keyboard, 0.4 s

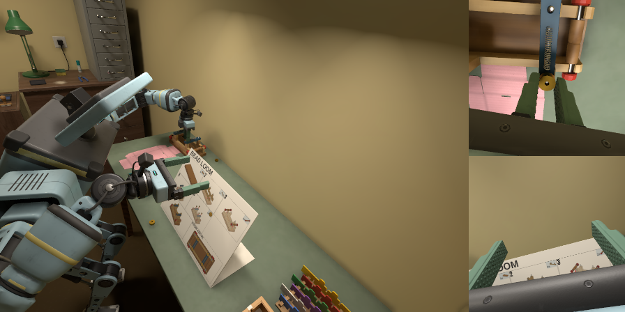R -67 387 493, 83 7 55, 55 3 -83, 110. L -200 653 1132, -1 100 -1, 53 0 -85, 21. Base. Camera 770, 6 55 83, 99 -11 0

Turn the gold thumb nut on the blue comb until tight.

L> d1 e48 x10
